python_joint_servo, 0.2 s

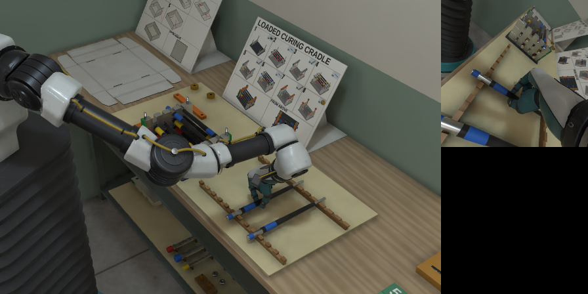R joints 17 59 56 93 -90 -95, 350 -578 31, 0 0 -100, 42 91 0, 2, tips 15 33 124, 17 57 125, 6 44 68, -10 40 60, -21 40 54. Torso joints 348. Base. Camera -793 -1117 1138, 70 40 -59, 50 -87 0
arm.servo_j([0.303, 1.030, 0.975, 1.616, -1.565, -1.663])
arm.gripper.move(0.002)
arm.move_thumb(0.015, 0.033, 0.124)
arm.move_index(0.017, 0.057, 0.125)
arm.move_middle(0.006, 0.044, 0.068)
arm.move_ring(-0.010, 0.040, 0.060)
arm.move_little(-0.021, 0.040, 0.054)
torso.move(0.348)
base.move(0.000, 0.000, 0.000)

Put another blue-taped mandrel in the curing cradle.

arm.servo_j([0.299, 1.036, 0.984, 1.623, -1.565, -1.656])
arm.gripper.move(0.000)
arm.move_thumb(0.016, 0.046, 0.120)
arm.move_index(0.018, 0.046, 0.121)
arm.move_middle(0.006, 0.044, 0.065)
arm.move_ring(-0.010, 0.041, 0.058)
arm.move_little(-0.021, 0.040, 0.053)
